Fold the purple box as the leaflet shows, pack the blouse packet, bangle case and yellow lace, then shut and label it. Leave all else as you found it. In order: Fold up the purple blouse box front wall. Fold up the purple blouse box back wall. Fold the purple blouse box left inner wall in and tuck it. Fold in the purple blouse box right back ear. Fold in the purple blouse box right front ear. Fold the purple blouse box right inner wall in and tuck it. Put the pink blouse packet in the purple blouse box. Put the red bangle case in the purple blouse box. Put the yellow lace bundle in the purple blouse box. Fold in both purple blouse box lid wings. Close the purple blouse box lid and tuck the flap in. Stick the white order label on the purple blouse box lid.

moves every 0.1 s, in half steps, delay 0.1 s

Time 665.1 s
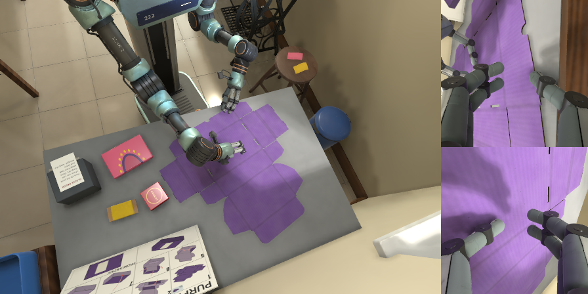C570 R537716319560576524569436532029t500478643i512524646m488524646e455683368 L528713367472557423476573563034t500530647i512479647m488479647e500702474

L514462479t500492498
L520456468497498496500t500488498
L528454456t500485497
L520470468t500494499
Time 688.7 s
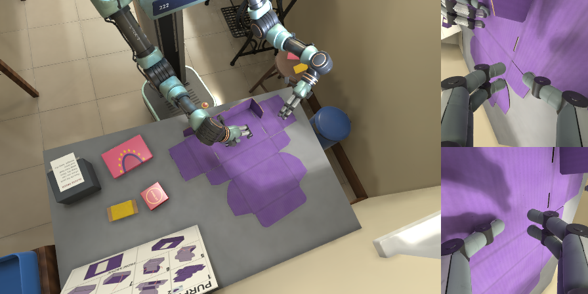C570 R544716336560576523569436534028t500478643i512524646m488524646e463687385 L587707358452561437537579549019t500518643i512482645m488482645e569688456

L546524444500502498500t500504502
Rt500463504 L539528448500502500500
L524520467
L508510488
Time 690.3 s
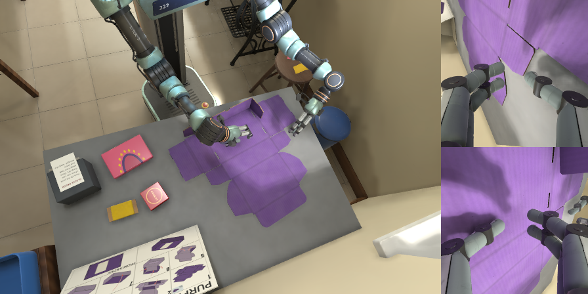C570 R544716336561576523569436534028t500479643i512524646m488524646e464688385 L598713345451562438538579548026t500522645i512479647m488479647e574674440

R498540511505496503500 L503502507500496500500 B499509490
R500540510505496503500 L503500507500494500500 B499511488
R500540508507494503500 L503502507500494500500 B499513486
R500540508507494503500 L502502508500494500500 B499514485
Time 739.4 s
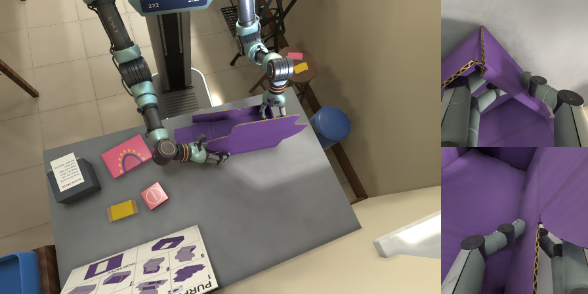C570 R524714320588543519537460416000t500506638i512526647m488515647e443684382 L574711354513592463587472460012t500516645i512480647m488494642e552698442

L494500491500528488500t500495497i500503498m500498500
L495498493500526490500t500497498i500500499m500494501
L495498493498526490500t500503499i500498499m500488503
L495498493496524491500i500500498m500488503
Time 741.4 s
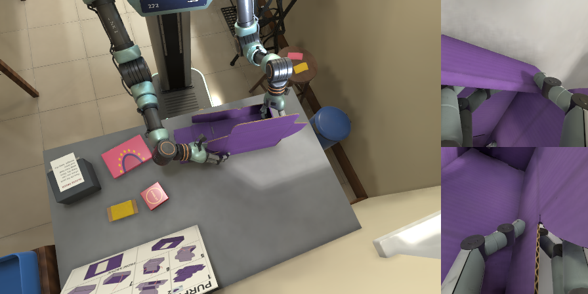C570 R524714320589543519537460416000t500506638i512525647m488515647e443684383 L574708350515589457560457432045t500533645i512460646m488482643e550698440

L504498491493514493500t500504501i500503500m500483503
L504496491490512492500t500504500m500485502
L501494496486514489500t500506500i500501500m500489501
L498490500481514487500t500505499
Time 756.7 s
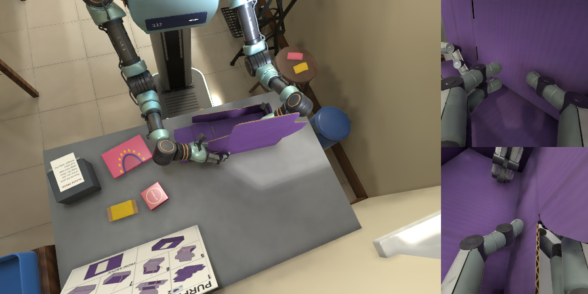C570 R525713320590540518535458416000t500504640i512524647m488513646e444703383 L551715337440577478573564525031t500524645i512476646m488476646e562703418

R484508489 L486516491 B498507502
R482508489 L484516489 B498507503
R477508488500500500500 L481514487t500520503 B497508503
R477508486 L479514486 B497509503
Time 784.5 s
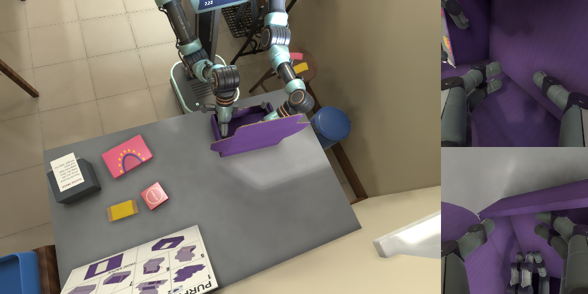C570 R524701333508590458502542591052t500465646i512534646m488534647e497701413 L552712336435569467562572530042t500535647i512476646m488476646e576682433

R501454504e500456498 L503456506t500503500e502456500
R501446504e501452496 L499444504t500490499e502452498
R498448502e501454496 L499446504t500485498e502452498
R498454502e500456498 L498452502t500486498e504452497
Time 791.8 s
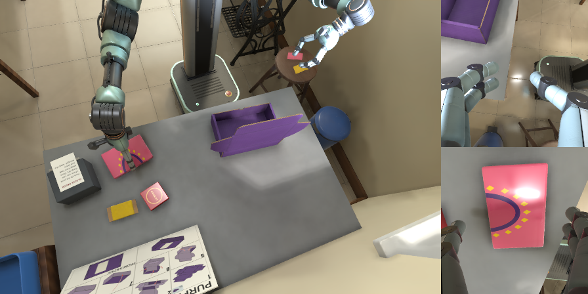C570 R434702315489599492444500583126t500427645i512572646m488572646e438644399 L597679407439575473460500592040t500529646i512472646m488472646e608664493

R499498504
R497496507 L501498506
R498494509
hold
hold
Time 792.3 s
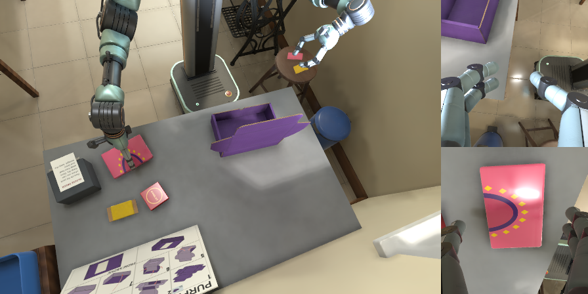C570 R434702315488599492444500583126t500427645i512572646m488572646e437644400 L598679408439575473460500592040t500529646i512472646m488472646e609664493

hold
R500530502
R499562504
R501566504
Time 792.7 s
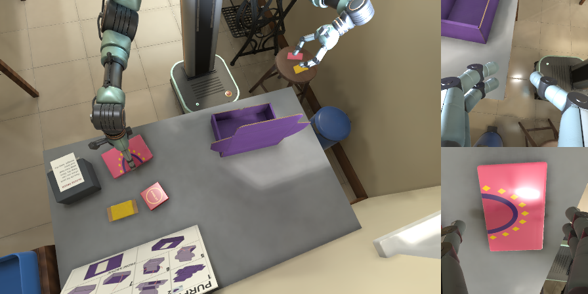C570 R434707316489599492444500583126t500427645i512572646m488572646e437644400 L598679408439575473460500592040t500529646i512472646m488472646e609664493

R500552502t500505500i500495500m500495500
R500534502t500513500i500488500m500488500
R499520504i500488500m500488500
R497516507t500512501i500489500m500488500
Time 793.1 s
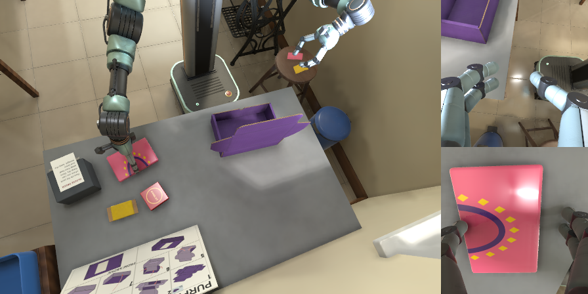C570 R434716315489599491444502583117t500430644i512564647m488564647e441645399 L598679408439574473460500592040t500529646i512472646m488472646e609664493

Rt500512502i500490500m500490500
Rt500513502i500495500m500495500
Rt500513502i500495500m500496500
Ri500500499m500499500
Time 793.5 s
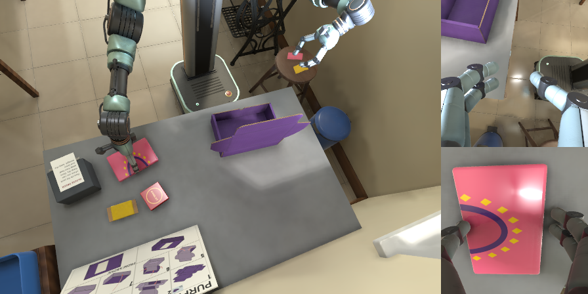C570 R435717314490599489444503583103t500433644i512554647m488554647e441645399 L598679408439574473460500592040t500529646i512472646m488472646e608664493

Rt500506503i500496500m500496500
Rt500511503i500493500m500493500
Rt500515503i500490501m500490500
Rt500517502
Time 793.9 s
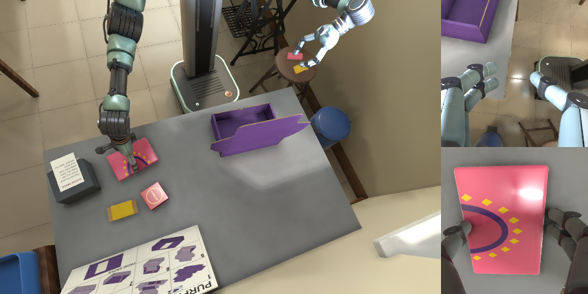C570 R435716314490599489444503583098t500434644i512549646m488549647e441645399 L598679408439574473460500592040t500529646i512472646m488472646e609664493

Rt500518502i500492500m500492500
R494510511t500508501i500511500m500511500
R494500511t500499501i500522499m500522499
R496488511t500491501i500531497m500531497
R497480507t500490501i500520498m500520498
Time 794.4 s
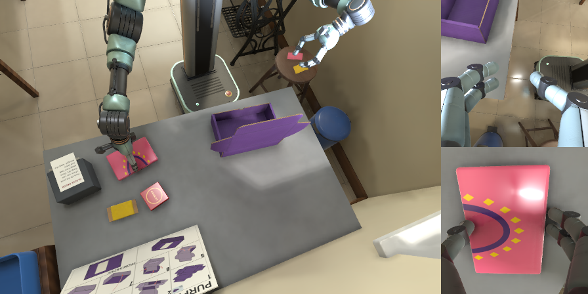C570 R434716315490599490444503583100t500438645i512555647m488555647e440646400 L598679408439574473460500592040t500529646i512472646m488472646e609664493

R502476502t500492501i500507500m500507500
R508482498t500496500i500498501
R510490498500502500500
R510496498
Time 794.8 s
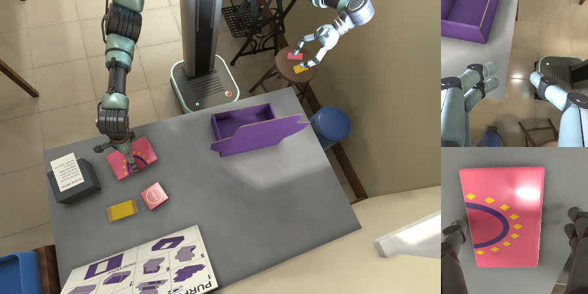C570 R435713315489599492444501583126t500427646i512574646m488574646e440645399 L597679408439575473460500592040t500529646i512472646m488472646e609664493

R510498498500502500500
R512498498500502500500
R512498498500502500500
R512496498500502500500
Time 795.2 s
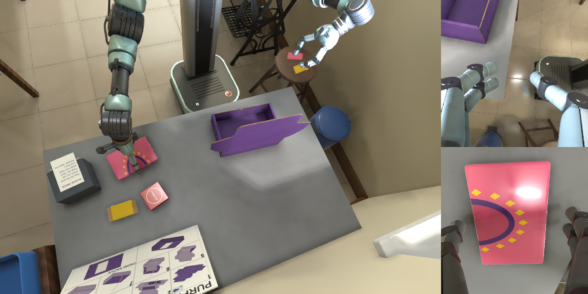C570 R437713314489599492445500584126t500426645i512572647m488573646e442645398 L597679408439575473460500592040t500529646i512472646m488472646e609664493

R509498496
R504502499500502500500
R502508502
R500514502
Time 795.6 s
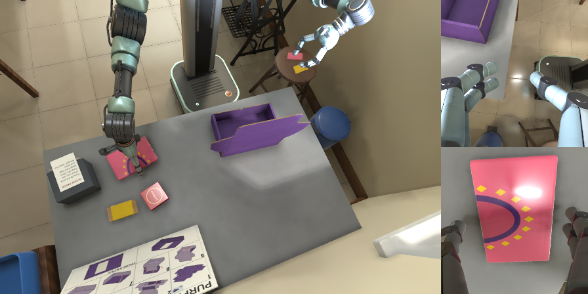C570 R439713313489599493447500585126t500426645i512572647m488573647e444644397 L598679408439575473460500592040t500529646i512472646m488472646e609664493

R501518504t500504500i500496500m500496500
R501518504t500512500i500488500m500488500
R500514502t500512500i500488500m500488500
R498506502t500510500i500489500m500489500
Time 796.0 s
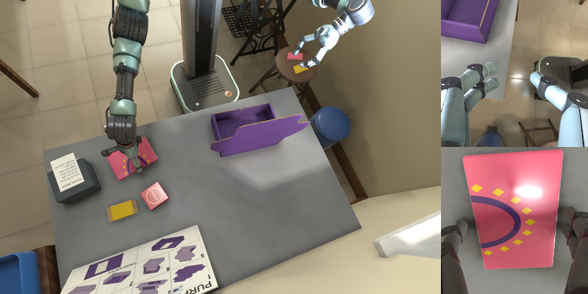C570 R439717313489599493447500585120t500431646i512567647m488568647e446644396 L598679408439575473460500592040t500529646i512472646m488472646e609664493

Rt500507500i500502500m500489500
Rt500498501i500499501m500499501
R500498502t500503502i500495501m500497501
Rt500507503i500491501m500494502
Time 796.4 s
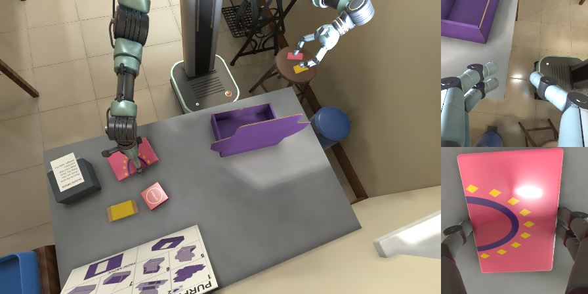C570 R439718313489599492447500585108t500436645i512562647m488560646e446643396 L598679408439575473460500592040t500529646i512472646m488472646e609664493

R500498502m500494501
Rt500511501i500491501m500491501
hold
Rt500510501
hold
R500496502
R500484502
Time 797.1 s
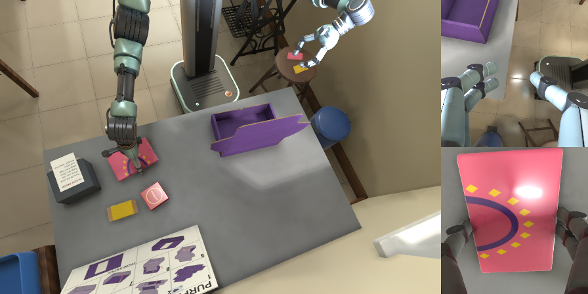C570 R439718313489599493447500585105t500437646i512559647m488560647e447643395 L598679408439575473460500592040t500529646i512472646m488472646e609664493

R498468502
R498448502
R505434505500494500500
R538444515504470499500
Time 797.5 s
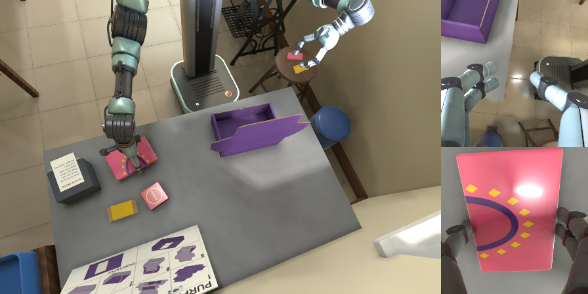C570 R439712313489599492447500585105t500437646i512559647m488559647e444644397 L598679408439575473460500592040t500529646i512472646m488472646e609664493

R568462525506444499500
R586470534507432497500
R589472540507430497500
R590474544507430497500
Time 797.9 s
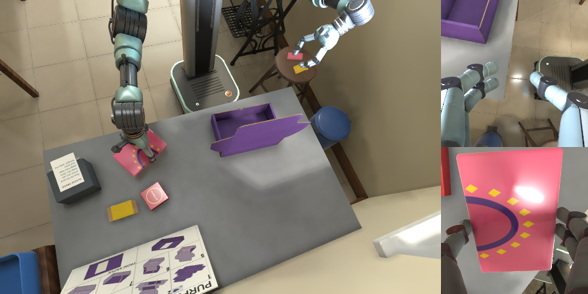C570 R451703318492599493421498561105t500437646i512559647m488559647e444648401 L598679408439575473460500592040t500529646i512472646m488472646e609664493

R590476546507430497500
R588476546505430495500
R585478547503432493500
R585480547503430493500
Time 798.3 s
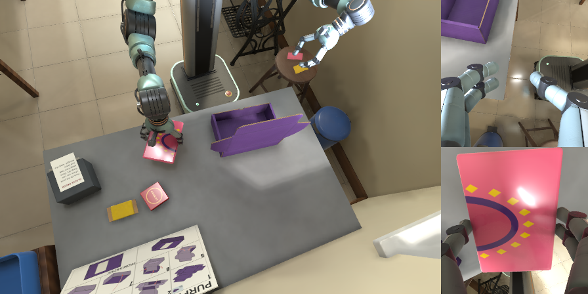C570 R471698327498600495401499512105t500437646i512559647m488559647e450654406 L598679408439575473460500592040t500529646i512472646m488472646e609664493

R582480545503430493500
R582480543500430492500
R583482541498430492500
R582484535498432492500
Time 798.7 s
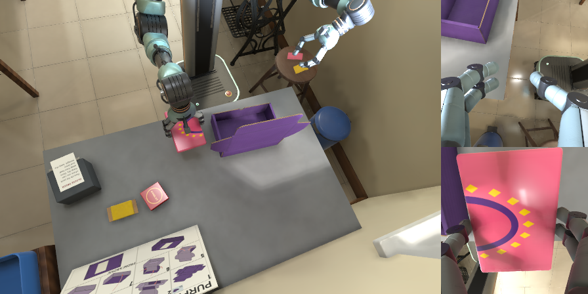C570 R490694337506600497409504459105t500437646i512559647m488559647e459659410 L598679408439575473460500592040t500529646i512472646m488472646e609664493

R583486531498430492500
R584488524497430493500
R585492518495432493500
R590494513495430493500
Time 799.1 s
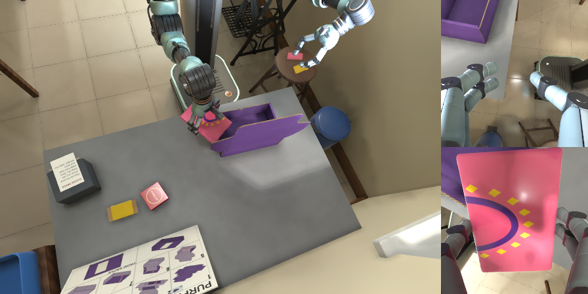C570 R509691344512599500442507419105t500437646i512559647m488559647e472660413 L598679408439575473460500592040t500529646i512472646m488472646e609664493

R591498507495430495500
R595500504493430497500
R594504502491432498500
R578504501494444499500
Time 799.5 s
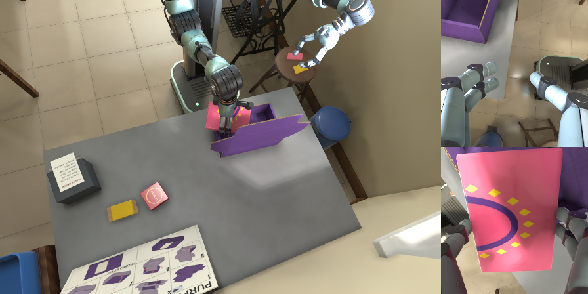C570 R529691346515599503492504400105t500437646i512559647m488559647e489656413 L598679408439575473460500592040t500529646i512472646m488472646e609664493

R560504503494456501500
R531502502496474501500
hold
hold
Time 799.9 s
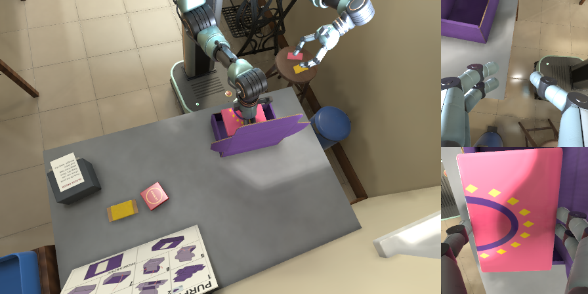C570 R543693346513599504525501403105t500437646i512559647m488559647e498651412 L598679408439574473460500592040t500529646i512472646m488472646e609664493

hold
hold
hold
hold
R496498501
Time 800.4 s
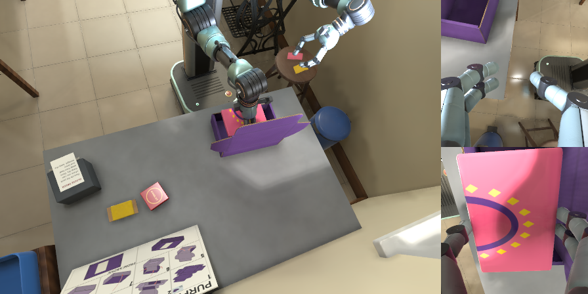C570 R543693346513599504526501403105t500437646i512559647m488559647e498651412 L598679408439574473460500592040t500529646i512472646m488472646e609664494

hold
hold
hold
R502520489
R504546479
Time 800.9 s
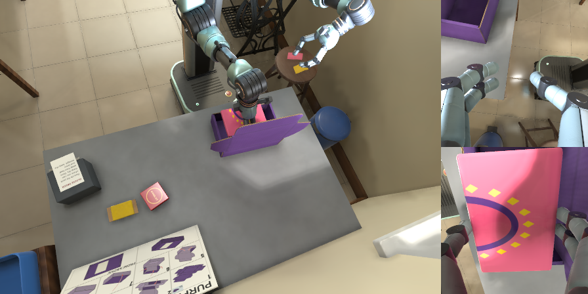C570 R543693346513599504526501403105t500437646i512559647m488559647e498651412 L598679408439574473460500592040t500529646i512472646m488472646e609664493

R501560484
R499570494
R498570502
R497568505
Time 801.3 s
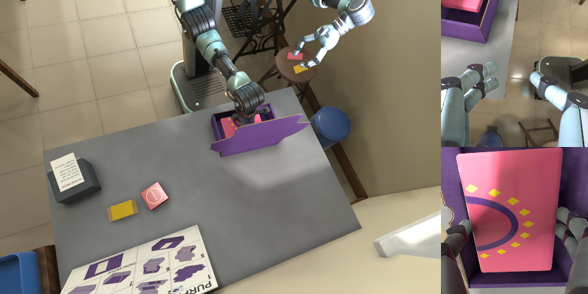C570 R543706342513599505526501403105t500437646i512559647m488559647e497649410 L598679408439574473460500592040t500529646i512472646m488472646e609664493

R498548502
R498522500t500507501i500493501m500494501
R498506500t500502500i500498500m500498500
Rt500499500i500501500m500501500
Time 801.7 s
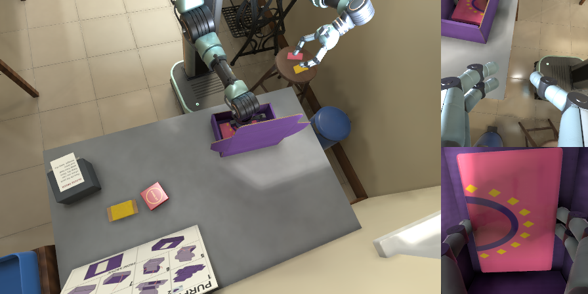C570 R543717342513599504526501403106t500437646i512559647m488559647e496649409 L598679408439574473460500592040t500529646i512472646m488472646e609664494

Rt500498500i500502500m500503500
Rt500498500i500503500m500503500
hold
Ri500502500m500502500
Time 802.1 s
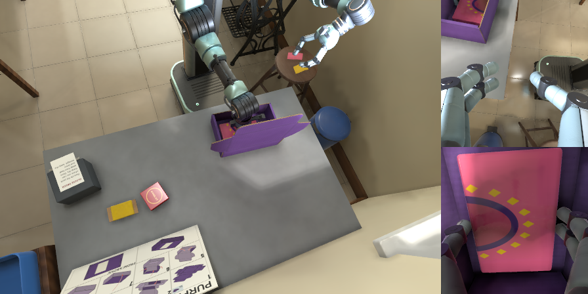C570 R543717342513599504525500403111t500434646i512562647m488562647e496649409 L598679408439574473460500592040t500529646i512472646m488472646e609664494

hold
Rt500501500i500502500
Rm500501500
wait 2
R498480502
R498458502
R496436503
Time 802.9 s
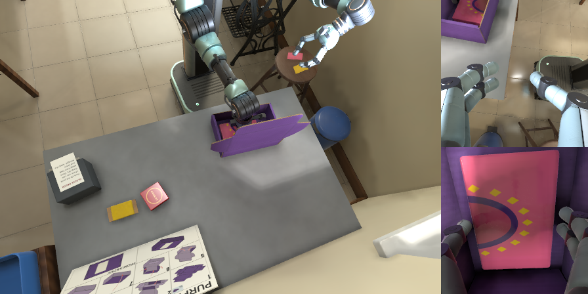C570 R543714342513599504525500403113t500434646i512564647m488564647e496650409 L598679408439574473460500592040t500529646i512472646m488472646e609664493

R496420503
R495412505
R487416509
R461438508
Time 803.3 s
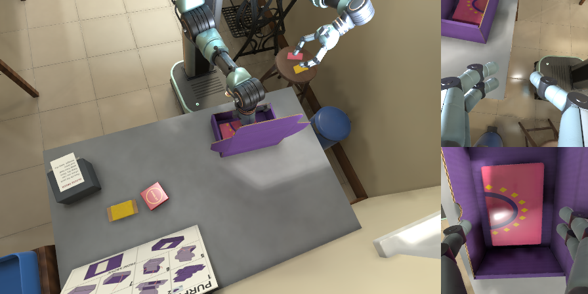C570 R543697343514599504525500403113t500434646i512564647m488564647e497650410 L598679408439574473460500592040t500529646i512472646m488472646e609664493

R434466505
R416484498
R411492491
R412496489
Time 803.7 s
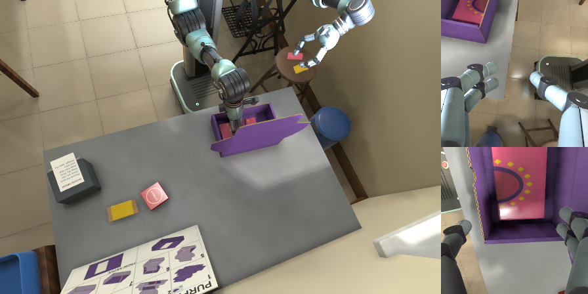C570 R528690343513599504525500403113t500434646i512564647m488564647e490654411 L598679408439574473460500592040t500529646i512472646m488472646e609664493

R410500489t500504500i500497500m500496500
R399504493502500498500t500505500i500496500
R386510500501498496500m500496500
R380514503501498496500t500503500i500496500m500496500
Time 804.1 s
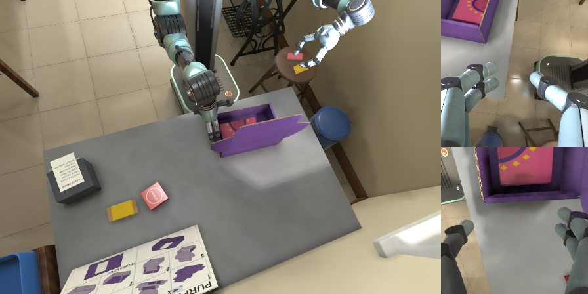C570 R507691341515599504526500403106t500438646i512562647m488561647e474657409 L598679408439574473460500592040t500529646i512472646m488472646e609664493

R381516505501498496500i500496500
R379518505502498498500t500502500
R385516504502498498500t500501500i500499500m500498500
R385514504502498498500t500505501i500496501m500495501
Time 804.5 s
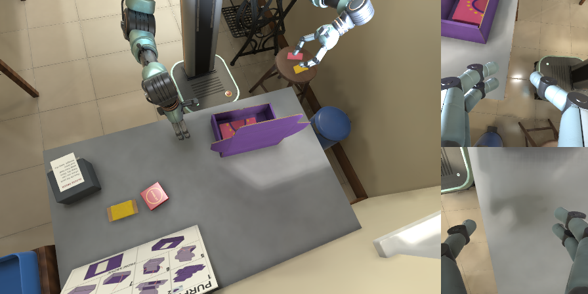C570 R481695341517598506527501404100t500441646i512558647m488558647e448657410 L597679408439574473460500592040t500529646i512472646m488472646e609664493

R383514507501498496500t500499500i500499500m500499500
R383514507501498496500t500504500i500496500m500496500
R381512505501498496500t500499499i500501499m500502499
R383512505501498496500
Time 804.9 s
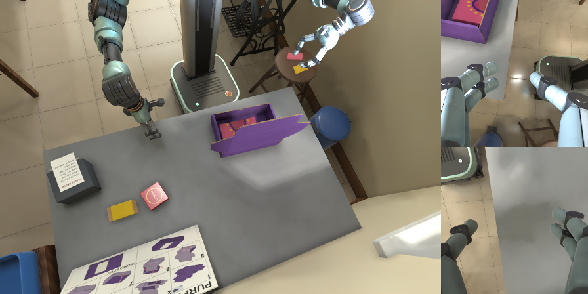C570 R455698342520598507529501404094t500443646i512555647m488555647e425649414 L597679408439574473460500592040t500529646i512472646m488472646e609664493

R385512504501500496500m500503500
R403510505
R426508506500498498500t500499500i500501500
R460504506
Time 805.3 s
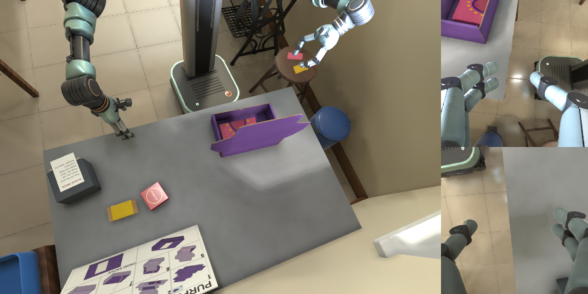C570 R432701342523597508529501404098t500442645i512557646m488558647e411639416 L597679408439575473460500592040t500529646i512472646m488472646e609664493

R489498504
hold
hold
R500498502
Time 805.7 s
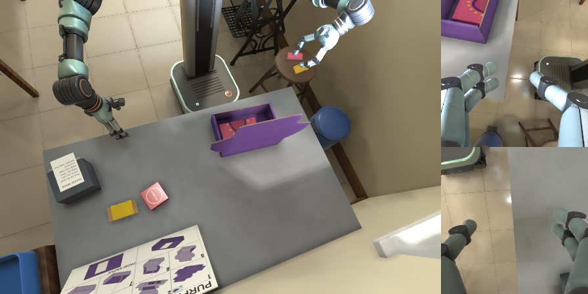C570 R429702342523597508530501405099t500441645i512557647m488558647e409637417 L598679408439575473460500592040t500529646i512472646m488472646e609664493

hold
B502497503
B507489512
B514477526
B521466538
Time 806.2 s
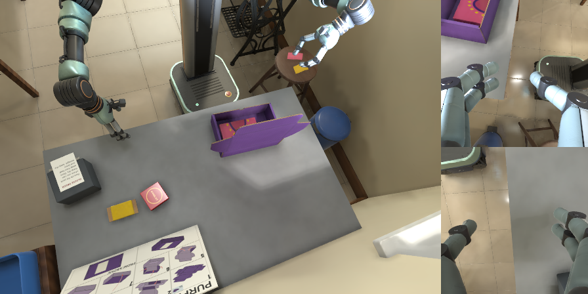C570 R431701340523597508532500405099t500441645i512557647m488558647e409637413 L598679408439574472459500591040t500529646i512472646m488472646e607664493

B527457546
B532451552
B534449557
B532452554
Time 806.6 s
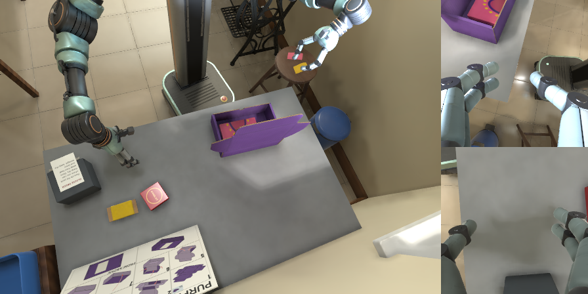C570 R441701312521597511544500410099t500441645i512557647m488558647e410637382 L597679402444574464447500584040t500529646i512472646m488472646e595664488

B529456550
B524463543
B518472532
B510483519
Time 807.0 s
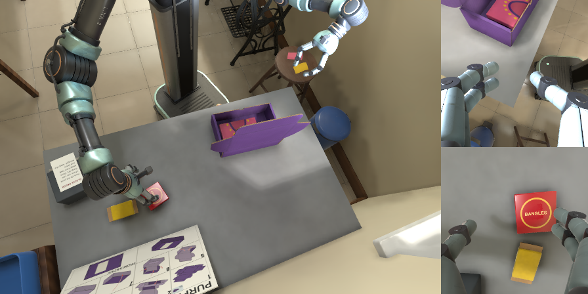C570 R458702282519597515558501418099t500441645i512557647m488558647e416637348 L598679396450575456434500575040t500529646i512472646m488472646e583664481

hold
hold
R500528510 L499498506 B500500500
R499564506498502498500 L500498498
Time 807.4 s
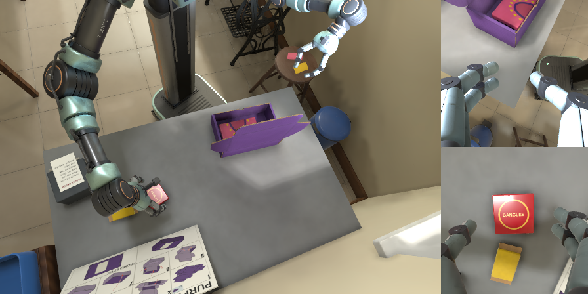C570 R462702277519597515560501420099t500441645i512557647m488558647e417637341 L599679395451575454432500573040t500529646i512472646m488472646e581664480

R500572500
R499554496t500505500i500495500m500496500 L498498492
R498534502t500513500i500488500m500489500
R499516506i500488500m500489500
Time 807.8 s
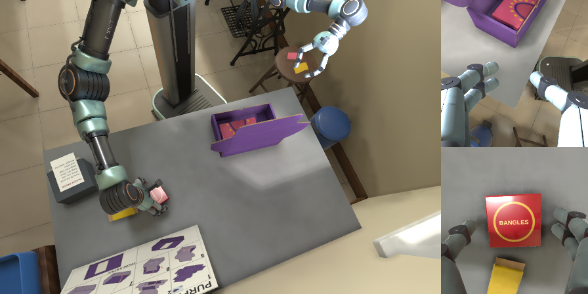C570 R462715277520597515560500420098t500442645i512557646m488557647e423643342 L599679394451575455432500573040t500529646i512472646m488472646e580664478

R499506506i500488500m500489500
Rt500504500i500488500m500488500
Rt500503500i500489500m500488500
Rt500494500i500499500m500501500
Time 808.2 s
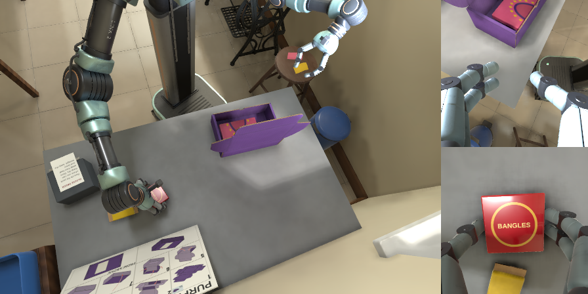C570 R462718278520597514560499420074t500453645i512543647m488545647e424644343 L598679395451575454432500573040t500529646i512472646m488472646e580664478

R498500502t500499500i500499500m500501500
Rt500505500i500497500m500499500
Rt500512500i500489499m500491500
hold
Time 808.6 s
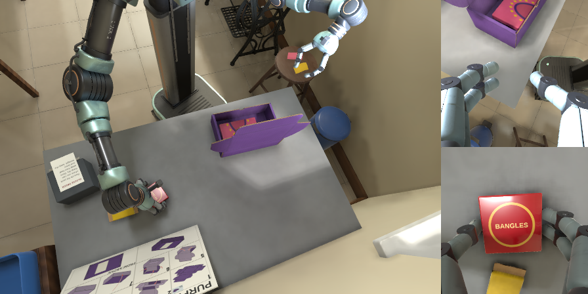C570 R462718277520597514560499420074t500451646i512541647m488543647e424644343 L599679394451575454432500573040t500529646i512472646m488472646e580664478

Ri500488499m500489500
Rt500509499m500490499
R499498504
R497486505
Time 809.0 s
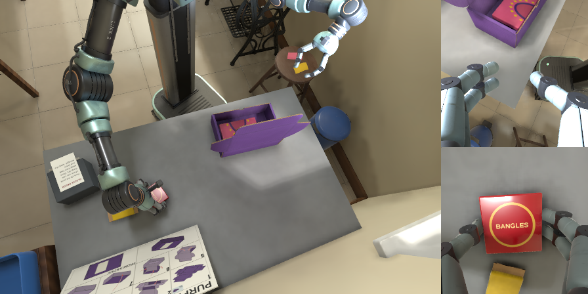C570 R462718277520597514560499420070t500453646i512540647m488540647e424644343 L599679394451575454432500573040t500529646i512472646m488472646e580664478

R498468502
R500448500
R504438509500502500500
R527448546503506504500
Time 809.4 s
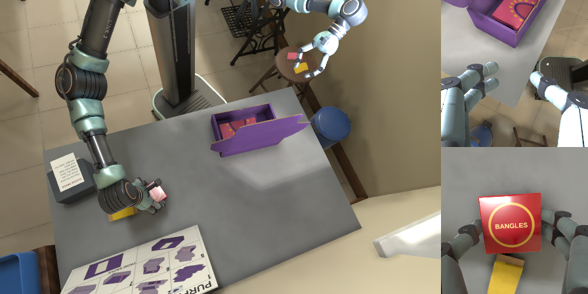C570 R462710277520597514560500420069t500453645i512539647m488539646e421642342 L598679394451575454432500573040t500529646i512472646m488472646e580664478

R553466585505510507500
R565476603507510505500
R568478607509510502500
R565478605510510500500
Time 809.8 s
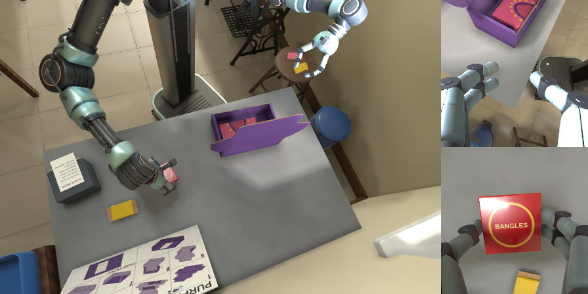C570 R473703295517597516554505416069t500453645i512539647m488539646e413639346 L598679394451575454432500573040t500529646i512472646m488472646e580664478

R565476605510510498500
R567474605507510497500
R569474603505510495500
R574474596504512491500
